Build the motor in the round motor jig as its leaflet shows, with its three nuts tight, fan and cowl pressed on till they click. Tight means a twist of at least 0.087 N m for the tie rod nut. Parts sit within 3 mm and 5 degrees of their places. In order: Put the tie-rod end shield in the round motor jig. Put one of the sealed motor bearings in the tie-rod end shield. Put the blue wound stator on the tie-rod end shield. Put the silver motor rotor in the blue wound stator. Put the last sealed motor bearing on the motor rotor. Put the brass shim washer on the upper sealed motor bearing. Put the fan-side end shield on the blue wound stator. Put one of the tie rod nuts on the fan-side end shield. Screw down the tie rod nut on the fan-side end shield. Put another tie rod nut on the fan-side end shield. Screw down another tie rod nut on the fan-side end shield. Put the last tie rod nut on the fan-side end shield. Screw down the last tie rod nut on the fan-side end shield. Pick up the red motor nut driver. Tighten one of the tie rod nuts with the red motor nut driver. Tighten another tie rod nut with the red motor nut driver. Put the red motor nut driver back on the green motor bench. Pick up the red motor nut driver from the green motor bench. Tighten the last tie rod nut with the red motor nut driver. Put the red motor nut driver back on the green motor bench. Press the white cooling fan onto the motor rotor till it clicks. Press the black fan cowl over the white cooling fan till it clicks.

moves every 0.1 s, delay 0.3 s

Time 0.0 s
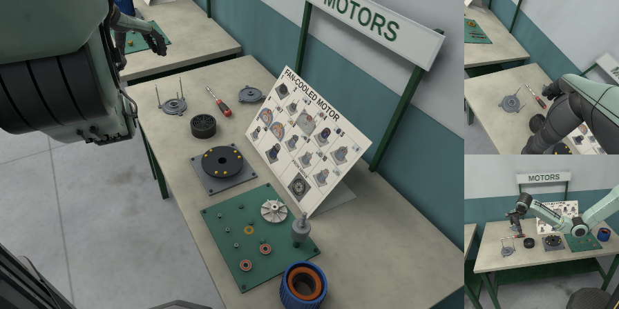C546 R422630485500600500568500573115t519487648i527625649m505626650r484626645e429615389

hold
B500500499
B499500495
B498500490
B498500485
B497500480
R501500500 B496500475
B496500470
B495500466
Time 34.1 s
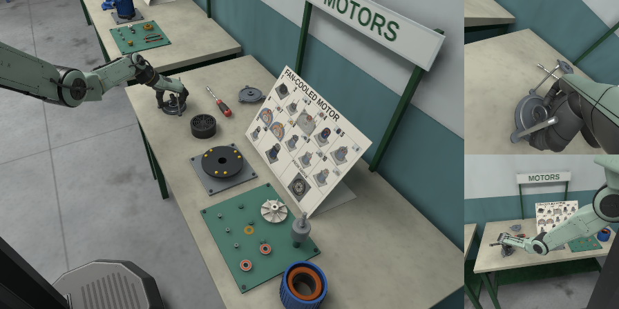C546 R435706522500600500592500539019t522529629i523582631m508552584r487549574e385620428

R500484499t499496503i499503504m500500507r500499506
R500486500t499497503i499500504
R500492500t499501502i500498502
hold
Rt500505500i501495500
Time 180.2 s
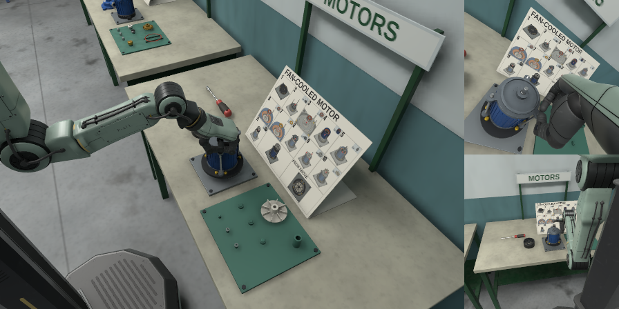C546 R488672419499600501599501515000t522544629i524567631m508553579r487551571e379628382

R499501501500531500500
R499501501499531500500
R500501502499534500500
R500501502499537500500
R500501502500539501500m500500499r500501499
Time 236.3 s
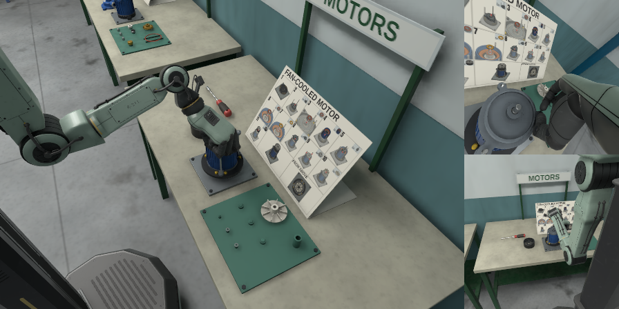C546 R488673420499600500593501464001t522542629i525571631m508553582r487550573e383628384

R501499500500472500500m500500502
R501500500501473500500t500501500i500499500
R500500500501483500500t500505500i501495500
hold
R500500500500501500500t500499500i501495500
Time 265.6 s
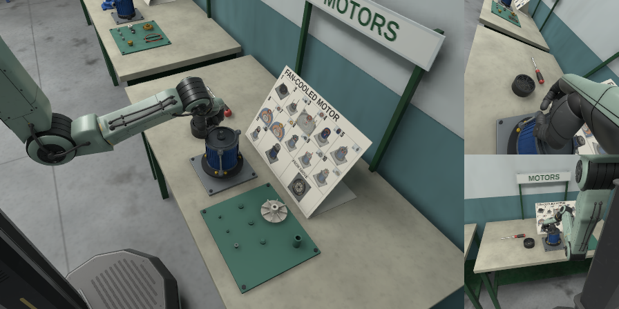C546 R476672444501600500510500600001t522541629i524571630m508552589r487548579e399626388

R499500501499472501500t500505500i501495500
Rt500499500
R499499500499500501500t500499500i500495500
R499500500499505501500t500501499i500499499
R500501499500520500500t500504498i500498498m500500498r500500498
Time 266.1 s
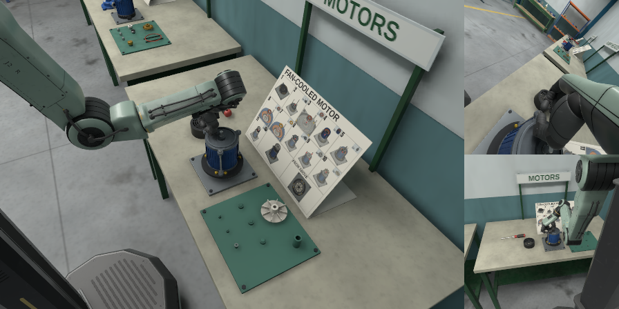C546 R476673445501600501447500585000t522544629i525569631m508552590r487548580e415621394

R501501499500537500500m500500497r500500497
R500500498500544500500t501505499i501497499m500500496r500500496
R499500498500544500500t501506498i501496498m500500496r500500497
R499500499500542499500i501495498m500500496r500501497
R499501499500538499500t502506497i501494497m500500497r500501497
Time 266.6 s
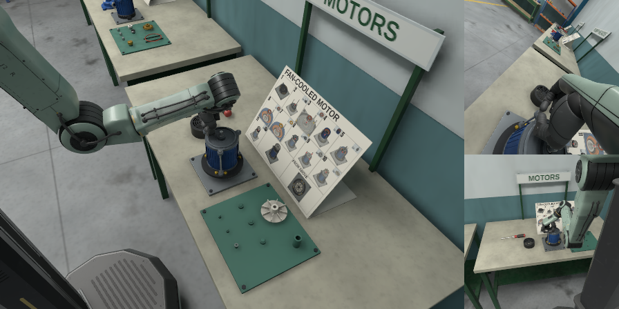C546 R476672445500600500482500598000t522543628i525567630m508552587r487548578e403625390

R499501499500534499500t502507497m500500497r500501497
R499501500500533499500t501508496i501493497m500501497r500501497
R498501500500532499500
R498500500500529499500t501509495i501493496m500501498r500501498
R498501500500528500500
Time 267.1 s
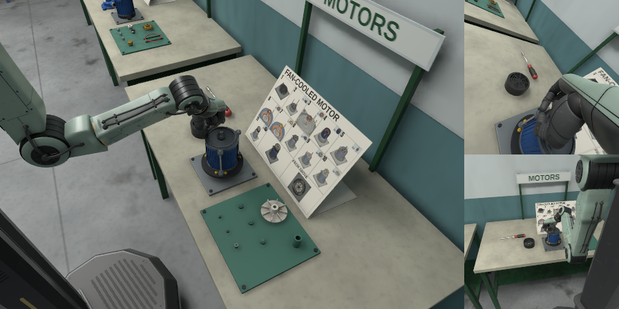C546 R477672444499600500552501585000t522543629i525567630m508552582r487549573e385628385

R498501501500528500500t502510495i502491495m500500498r500501498
R498500501500528499500
R498500501500527499500t502512494i502490495m500500498r500501498
R498501501500527500500
R499501502499527500500t502509495i501492495m500500498
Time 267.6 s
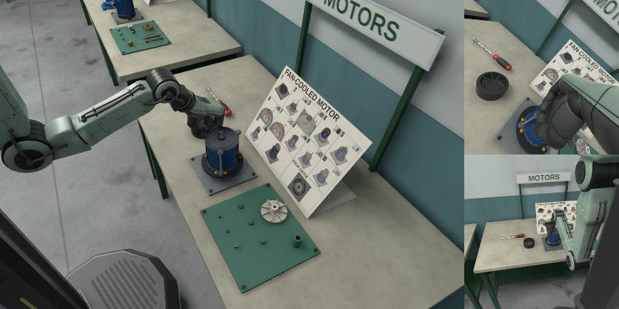C546 R476672443500600500589500545000t522543629i525567630m508553579r487551570e378628382

R499501502499517500500t501504498i501497498m499500500
R499501502500504500500t500499500i501500500m500500501r500500501
Ri500501500
R500501501500497500500t500498500
R500500501499488500500t500498500i499502500
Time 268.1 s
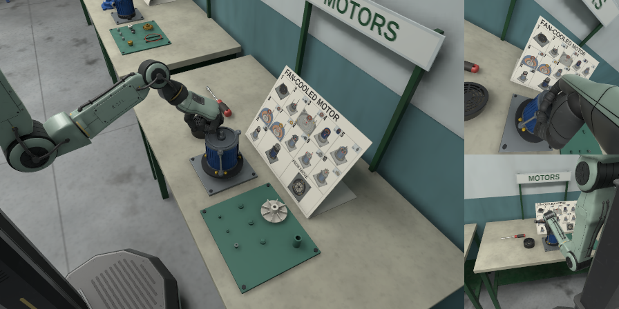C546 R476672443500600500600500506000t522544629i525567630m508553577r487552568e380628383

R501500500499478500500t500498500i500502500
R501500500500473500500i500502500m500499502r500499502
R501500500501472500500t501500500m500499506r500498505
R501499500501472500500m500499508r500499506
R501499501500473500500m500500507r500499506
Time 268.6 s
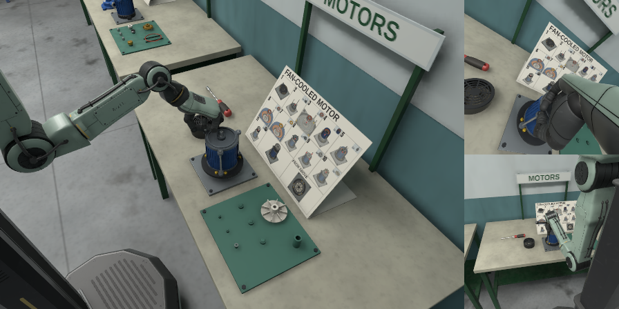C546 R476673444500600499595500530001t521541629i525570631m508554578r486552569e378628382

R501500501500473500500t500501500m499500505r500499505
R501501501500472500500m499500503r500498504
R501500501501470500500
R501500500500469501500m500500501
R501500501500468501500
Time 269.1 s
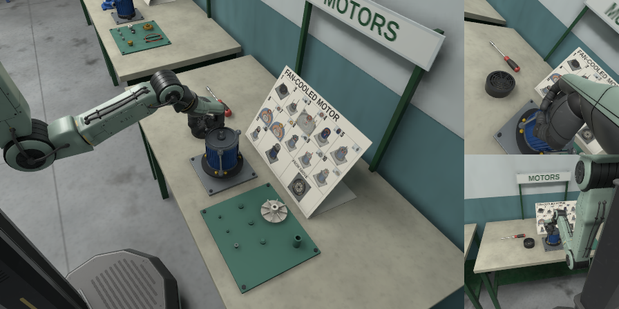C546 R476673444500600500567500574001t522542629i525570631m508552588r487549578e383628384

R501500502500464501500
R500500501500461501500
R500500501500458501500
R500500502499455501500
R500500502499456501500i500499500
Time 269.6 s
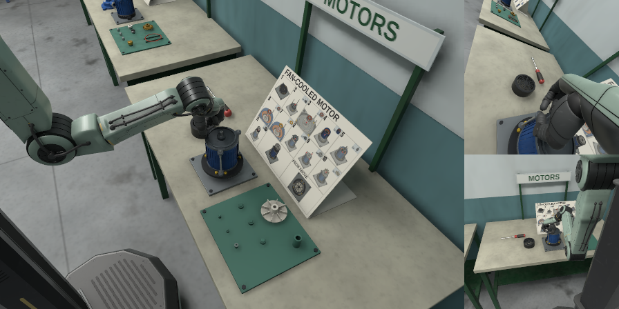C546 R476673444501600500510500600000t522542629i525570631m508552589r487548579e399626388

R500500501499472501500i500495500
hold
Ri500495500
Rt500501500i500499499
R500500500500500500500t501504499i501497498m500500499r500501499
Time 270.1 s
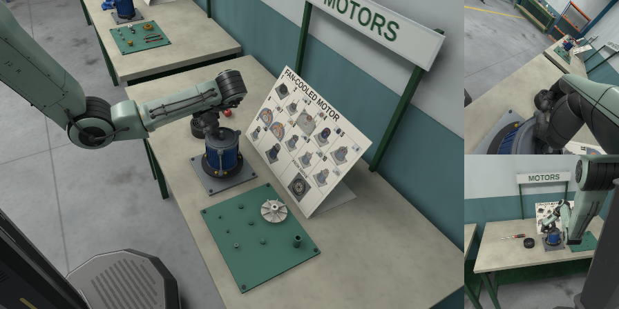C546 R476673445500600500446500584000t522542628i525568631m508552589r487548579e416621394

Rm500500497r500501497
Ri501496498m500500496
Rt500505498m500500496r500500496
Ri501495498m500500497r500500497
R500501500500502500500t500506497i501495497m500500497r500500497
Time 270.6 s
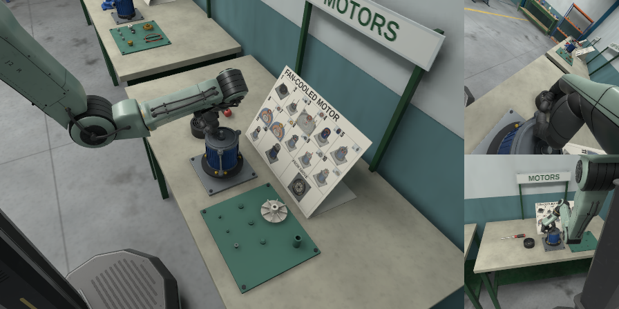C546 R476672445500600500446500584000t523543629i525567631m508552587r487549577e416621395

R500501499500517500500i501494497m500500497r500501497
R500501499500536500500t500507497m500501497
R500501498500544500500i501493497r500501498
R499501498500544500500t501508496i501492496m500501498
R499501498500542500500t501509496r500501499
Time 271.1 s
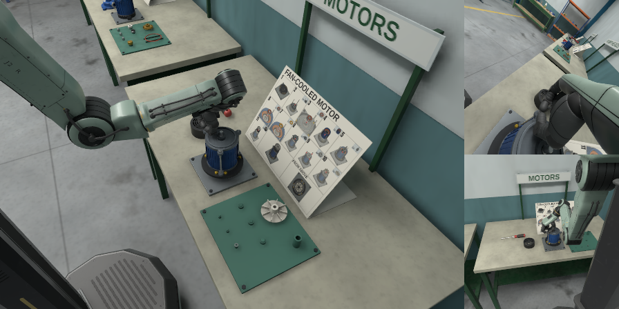C546 R476672445500600500463500593000t523543628i525567631m508552582r487550572e409624392

R499501499501538499500
R499501499501535499500t502510495i502491495m500500498r500500498
R498501499500533499500
R498501500500531500500t502511494i502490494m500500498r500500498
R498501500500529500500
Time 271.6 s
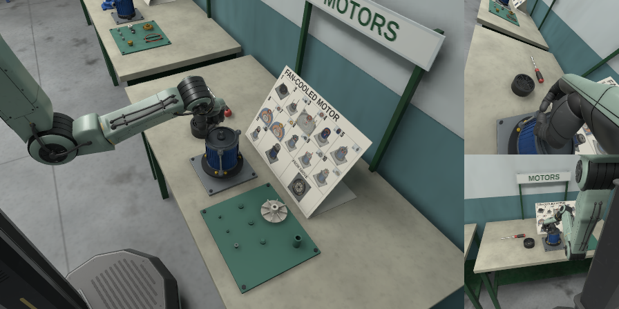C546 R477672444500600500539500592000t522544629i525567631m508553579r486551571e388628385

R498501501500528499500
R498501501500528499500i501489494m500501499r500501499
R498501501500528500500
R498501501499528500500
R498501501499528500500
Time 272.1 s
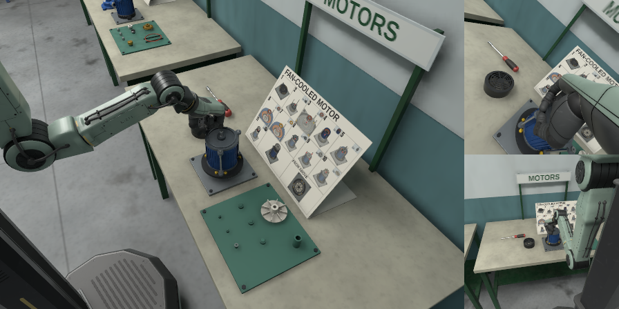C546 R476672443500600500582500557000t522544629i525567631m508554577r486551568e379628382

R498501501500528500500t502510495i502490495m500500499
R499501501500519500500t501505498i501495498
R499501502t500499500i500501500m500500501
R499501502500500500500m500500501
R500501501500497500500i500501500
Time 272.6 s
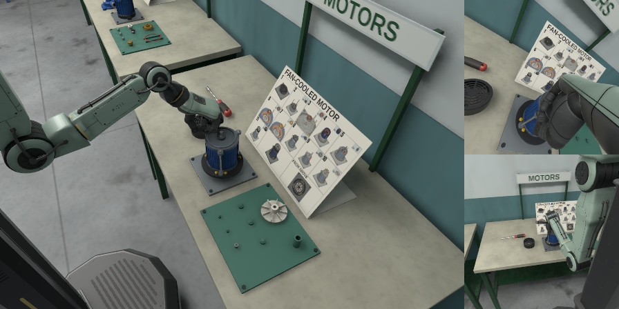C546 R476672443500600500600500509000t522544629i525567631m508554576r486552568e380628383

R500501500499490500500t500498500i500501500
R500500500500480500500t500497500i499502500
R501500500500474500500
R501500500500472500500t500499500i500501500
R501500501500472500500t500501500i500502500m500499503r500499503
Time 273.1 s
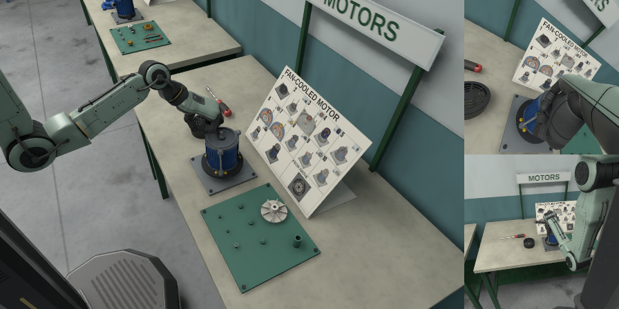C546 R476673444500600500598500518000t522542629i525568631m508554577r486552568e379628382

R501500501501473500500m500498507r500498507
R501500501501473500500m500498509r500497508
R501500500500472500500m500499508r500498507
R501499500500471500500t501501500m500499504r500499504
R501500501500469501500m500500502
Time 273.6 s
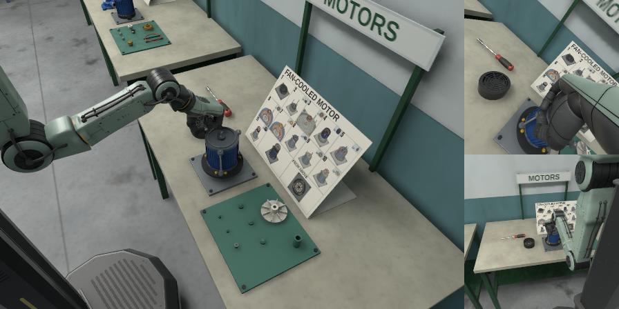C546 R476673444500600500576500565002t522541629i524571631m508553581r487550572e381628383

R501500501500467501500m500501502r500500501
R500500501500465501500r500500501
R500500501500462501500r500500501
R500500502500459501500
R500500502499456501500t499500500
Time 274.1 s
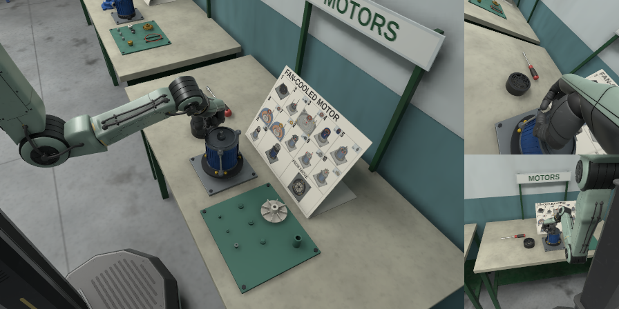C546 R476673444500600500527500596001t523542629i524571631m508552588r487548578e394627387

R500500502499455501500i500499500m500500501r500500501
R500500501500468501500i500495500
Ri501494499
R499500500499499501500t500499500i501494499
R499500500499503500500t501500500i500499499
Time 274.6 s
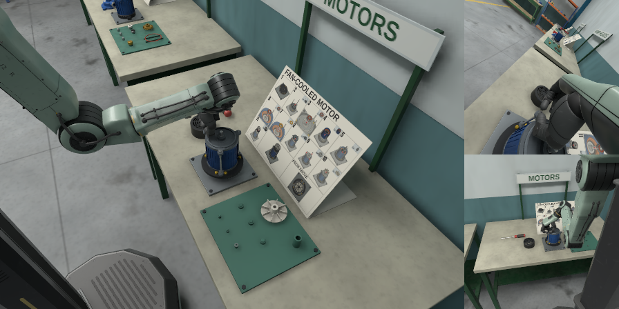C546 R476673445501600501451500587001t522542629i524571631m508553589r487548579e415621394

R500500499499517500500t501503499i501497498m500500499r500500499
R501501499500534500500i500497498m500500497r500500497
R500501498500543500500t500504499m500500496
R499500498500544500500t500505498i500496498m500500496r500500497
R499501498500543500500m500500496r500501497
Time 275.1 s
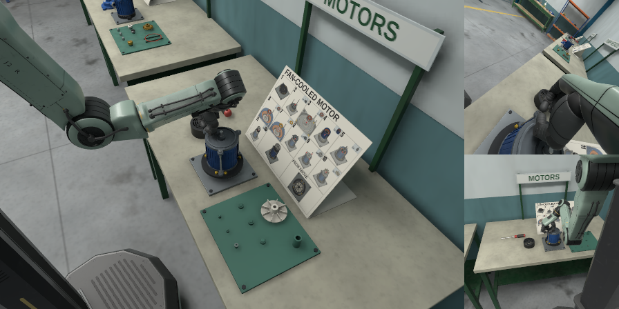C546 R476673445500600499463500593000t523542628i525566630m508553589r487548579e409624392

R499501498500539499500t502506497i501494497m500500497r500501497
R499501499500535499500
R498501499500533499500t502507497i501493497m500500497r500501497
R498501499500532499500
R498501500500530499500t502509496i502492496m500500497r500501498
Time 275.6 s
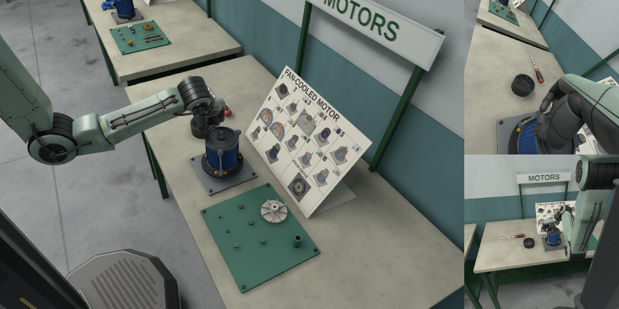C546 R477673444499600500539501592000t521542629i525566630m508553583r487549574e388628386

R498501500500528499500
R498501500500528500500t502510495i502491495m500500498r500500498
R498501501500528500500
R498501501500528499500t503511495i501490495m500501498r500501498
R498501501500527499500
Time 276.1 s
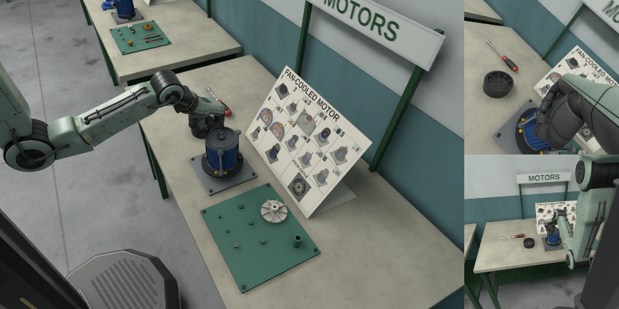C546 R476672443500600500583500556000t521543629i526566631m508553580r486551571e379628382

R498501501500527500500t503512494m500501498r500501498
R498501502500520500500
R499501502
hold
hold
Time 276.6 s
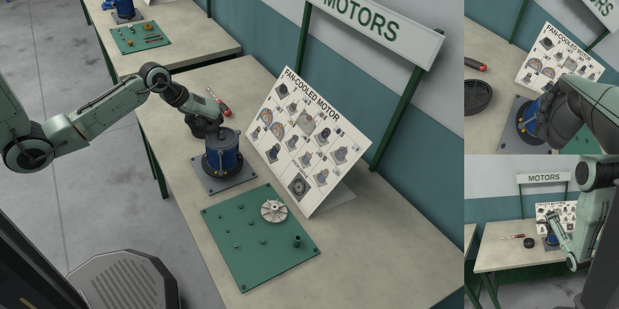C546 R476672443500600501600500509000t521543629i525566631m508554577r486552568e380628382

hold
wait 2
R499501502499499501500t503510495m500500499
R499501502499498501500t502505498i501495498
R499501502500498500500t500499500i500499500m500500501
R499501502500496500500i500501500m500500501
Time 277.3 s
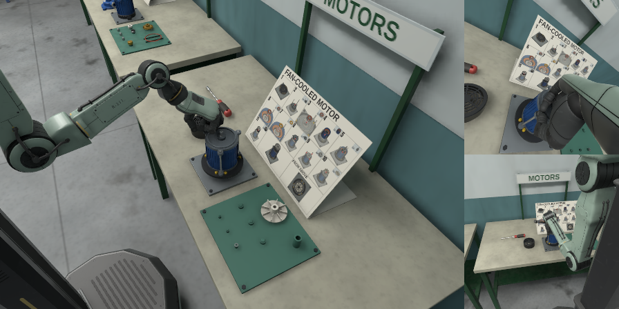C546 R476672443500600500600500505000t521543629i525567631m508554576r486552568e380628383

R499501502500487500500t500499500
R500501502500477500500t500498500i500502500
R500501500500473500500t500497500i500502500
R501500499500473500500
R501499500500473500500t501500500i500502500m500499505r500498505
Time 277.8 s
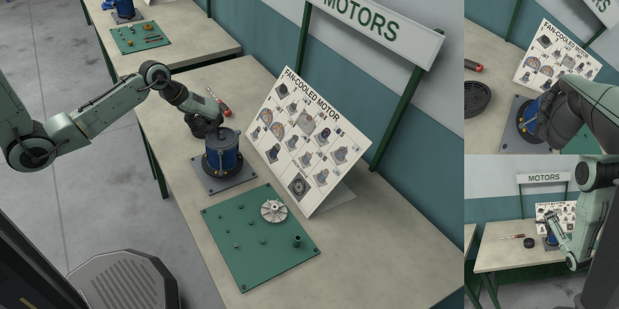C546 R476673444500600500598500521000t521542629i524568631m508554577r486552568e379628382

R502499501501472500500
R501500501501472500500t501502500m500499508r500499506
R501500501500472500500m500500507r500499506
R501500501500470500500m500500506r500499506
R500500501500469501500
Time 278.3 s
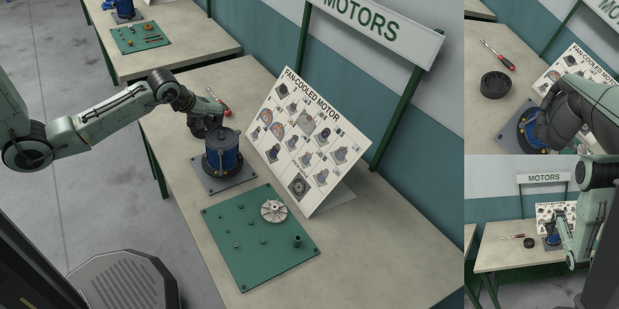C546 R476673444500600500574500567002t522541629i525570631m508553581r487550572e381628383

R501500501500468501500i500500499
R501500501500464501500
R500501501500460501500t500501500
R500500501500458501500t500501499
R500500502499456501500
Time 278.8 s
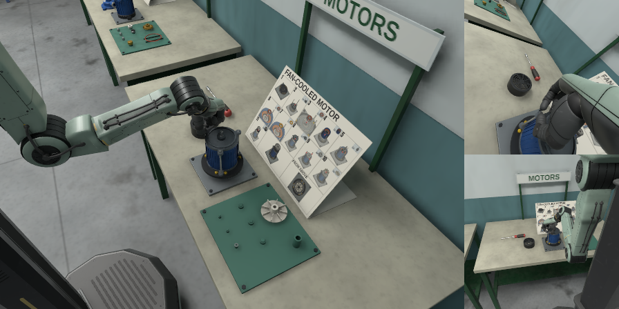C546 R476673444500600500523500597001t522541629i525571631m508553588r487549579e395627387

R500500502499457501500i500499500m500500502r500500501
R500500501500474501500i500496500
R500500501t499499500
R499500500499501501500t500499501i500495501
R499500499499506500500i501495500
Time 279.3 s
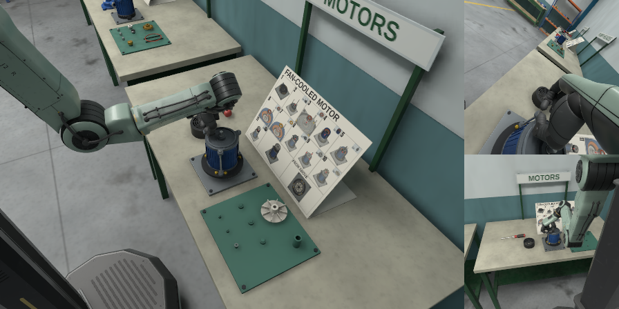C546 R476673445501600501449500586000t523542628i525570630m508553589r487549579e415621394

R500500499499521500500i500500499
R500501498499538500500t500503499i500498498m500500499r500500499
R500501498500544500500t500504498i500498498m500500497r500500497
R499501498501543500500m500499496
R499501498500542499500t501504499i500497499m500500496r500500497
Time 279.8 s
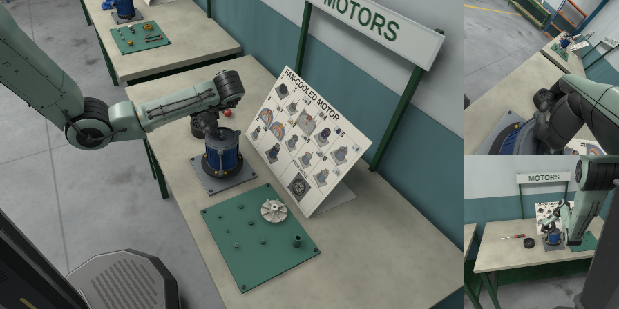C546 R476673445500600499467501594000t522541629i525566630m508553590r487549580e408624391

R499501499500538499500m500500497r500500498
R499501499500534499500t502505498i501495498m500500497r500501497
R499501499500532499500m500500497
R499501499500531499500t502507497i501494497r500501498
R498501499500529499500
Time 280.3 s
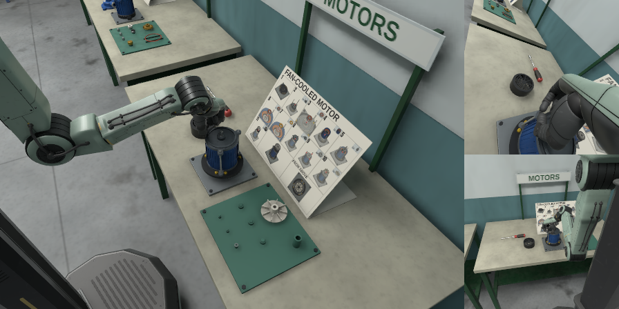C546 R476673444499600500542500591000t521542628i525566631m508553585r487549575e387628385

R498501500500528499500i501493497m500500498r500500498
R498501500500528500500t502508496i502492496m500500497r500500498
R498501500500528500500
R498501500500528500500t502509496m500500498r500501498
R497501501499527500500t502510495i501491495m500501498r500501498
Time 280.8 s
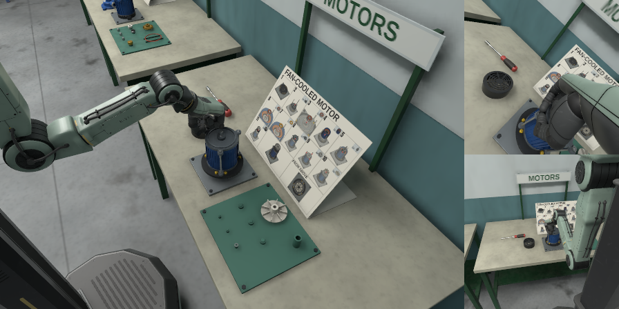C546 R476673444500600500584500554000t522543628i525566631m508553581r487550572e379628382

R497501501499526500500t502508496i501492496
R498501501500517499500t500503499i500497499m500500501r500499500
R498501502500505500500t500499500i501500500r500499502
R499501502499499500500
R499501501499496500500t500498500i500501499r500500501
